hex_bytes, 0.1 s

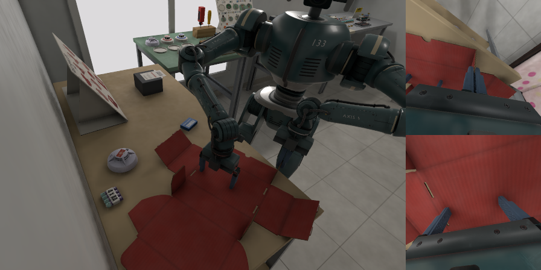R 95 605 483, 0 100 0, 83 0 -56, 110. L 314 555 513, -16 96 -21, 83 2 -56, 2. Base. Camera 620, 5 66 75, 100 -8 0

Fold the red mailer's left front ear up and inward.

80080080080080080000E7B88037E280F8C0800FE0800800800
